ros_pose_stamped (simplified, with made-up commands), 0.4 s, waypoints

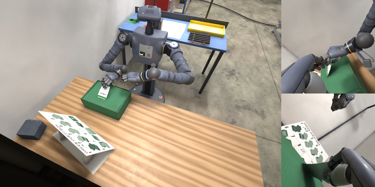R 570 -164 170, 74 -40 -55, 63 10 77, 0, tips 15 41 124, 21 53 125, 5 51 125, -12 49 121, -28 49 110. L 531 24 253, 2 -35 -94, -6 94 -35, 85, tips 15 4 124, 21 -97 126, 4 -97 125, -12 -98 122, -28 -98 106. Base. Camera 1160 327 962, -61 -21 -76, -35 94 2
right_pose: {position: {x: 0.5702, y: -0.1636, z: 0.1704}, orientation: {x: 0.651, y: 0.591, z: 0.158, w: 0.449}}
right_gripper: {position: 0.0000}
right_thumb: {thumb_x: 0.0154, thumb_y: 0.0415, thumb_z: 0.1238}
right_index: {index_x: 0.0214, index_y: 0.0529, index_z: 0.1253}
right_middle: {middle_x: 0.0047, middle_y: 0.0515, middle_z: 0.1252}
right_ring: {ring_x: -0.0122, ring_y: 0.0488, ring_z: 0.1208}
right_little: {little_x: -0.0276, little_y: 0.0494, little_z: 0.1096}
left_pose: {position: {x: 0.5306, y: 0.0239, z: 0.2527}, orientation: {x: -0.030, y: 0.984, z: -0.176, w: 0.006}}
left_gripper: {position: 0.0854}
left_thumb: {thumb_x: 0.0150, thumb_y: 0.0038, thumb_z: 0.1243}
left_index: {index_x: 0.0208, index_y: -0.0966, index_z: 0.1257}
left_middle: {middle_x: 0.0037, middle_y: -0.0967, middle_z: 0.1252}
left_ring: {ring_x: -0.0121, ring_y: -0.0977, ring_z: 0.1221}
left_little: {little_x: -0.0279, little_y: -0.0976, little_z: 0.1057}
base: {forward: 0.0000, left: 0.0000, turn_left: 0.000}

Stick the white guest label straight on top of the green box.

right_pose: {position: {x: 0.5620, y: -0.1631, z: 0.1548}, orientation: {x: 0.652, y: 0.591, z: 0.158, w: 0.449}}
right_gripper: {position: 0.0004}
right_thumb: {thumb_x: 0.0146, thumb_y: 0.0519, thumb_z: 0.1198}
right_index: {index_x: 0.0210, index_y: 0.0470, index_z: 0.1233}
right_middle: {middle_x: 0.0049, middle_y: 0.0457, middle_z: 0.1222}
right_little: {little_x: -0.0275, little_y: 0.0493, little_z: 0.1096}
left_pose: {position: {x: 0.5307, y: 0.0237, z: 0.2527}, orientation: {x: -0.030, y: 0.984, z: -0.175, w: 0.006}}
left_thumb: {thumb_x: 0.0150, thumb_y: 0.0037, thumb_z: 0.1243}
left_index: {index_x: 0.0208, index_y: -0.0968, index_z: 0.1257}
left_middle: {middle_x: 0.0037, middle_y: -0.0968, middle_z: 0.1252}
left_ring: {ring_x: -0.0121, ring_y: -0.0978, ring_z: 0.1221}
left_little: {little_x: -0.0278, little_y: -0.0978, little_z: 0.1054}
base: {forward: -0.0002, left: 0.0000, turn_left: 0.000}
